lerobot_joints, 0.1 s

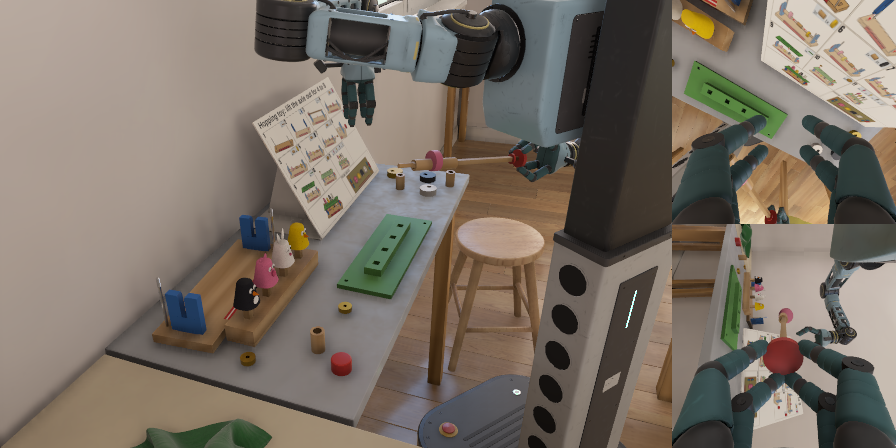R joints 50 72 -122 111 22 60 7, 233 -116 147, 12 98 13, 0 -14 99, 28, tips 19 -23 130, 19 21 130, -19 5 130, -19 -4 131. L joints 108 63 -104 123 -82 87 38, 397 219 265, 0 0 -100, 93 -37 0, 36, tips 19 26 131, 19 -26 131, -19 -26 131, -19 26 131. Torso joints 726. Base. Camera -603 852 631, 77 -44 -47, -51 -86 -3
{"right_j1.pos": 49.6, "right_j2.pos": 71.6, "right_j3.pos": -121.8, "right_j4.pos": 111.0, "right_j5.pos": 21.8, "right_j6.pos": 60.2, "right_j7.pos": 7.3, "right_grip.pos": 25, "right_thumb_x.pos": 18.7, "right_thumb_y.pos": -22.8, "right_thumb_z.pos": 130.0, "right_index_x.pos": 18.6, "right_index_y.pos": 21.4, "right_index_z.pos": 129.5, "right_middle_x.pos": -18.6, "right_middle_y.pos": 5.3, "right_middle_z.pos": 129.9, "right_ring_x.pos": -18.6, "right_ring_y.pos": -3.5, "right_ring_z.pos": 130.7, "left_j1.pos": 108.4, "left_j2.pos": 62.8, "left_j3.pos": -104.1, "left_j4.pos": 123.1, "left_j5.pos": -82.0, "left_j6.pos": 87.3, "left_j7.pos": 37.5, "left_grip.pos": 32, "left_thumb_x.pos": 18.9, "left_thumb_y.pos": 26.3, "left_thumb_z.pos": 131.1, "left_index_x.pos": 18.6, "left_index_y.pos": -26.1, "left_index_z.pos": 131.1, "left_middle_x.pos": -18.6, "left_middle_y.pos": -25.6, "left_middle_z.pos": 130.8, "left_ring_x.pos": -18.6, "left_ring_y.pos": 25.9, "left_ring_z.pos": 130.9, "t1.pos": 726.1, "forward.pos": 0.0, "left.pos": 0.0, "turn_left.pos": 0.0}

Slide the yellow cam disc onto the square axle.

{"right_j1.pos": 49.6, "right_j2.pos": 71.4, "right_j3.pos": -121.7, "right_j4.pos": 110.9, "right_j5.pos": 21.9, "right_j6.pos": 60.3, "right_j7.pos": 7.3, "right_grip.pos": 11, "right_thumb_x.pos": 17.8, "right_thumb_y.pos": 10.2, "right_thumb_z.pos": 114.0, "right_index_x.pos": 24.6, "right_index_y.pos": -26.6, "right_index_z.pos": 89.5, "right_middle_x.pos": -18.6, "right_middle_y.pos": -37.4, "right_middle_z.pos": 86.0, "right_ring_x.pos": -18.6, "right_ring_y.pos": 40.6, "right_ring_z.pos": 83.6, "left_j1.pos": 108.4, "left_j2.pos": 63.0, "left_j3.pos": -104.2, "left_j4.pos": 123.2, "left_j5.pos": -82.1, "left_j6.pos": 87.2, "left_j7.pos": 37.4, "left_grip.pos": 33, "left_thumb_x.pos": 18.9, "left_thumb_y.pos": 26.2, "left_thumb_z.pos": 131.1, "left_index_x.pos": 18.6, "left_index_y.pos": -26.9, "left_index_z.pos": 131.1, "left_middle_x.pos": -18.6, "left_middle_y.pos": -25.7, "left_middle_z.pos": 130.7, "left_ring_x.pos": -18.6, "left_ring_y.pos": 25.8, "left_ring_z.pos": 130.9, "t1.pos": 726.2, "forward.pos": -2.0, "left.pos": -2.9, "turn_left.pos": -2.1}
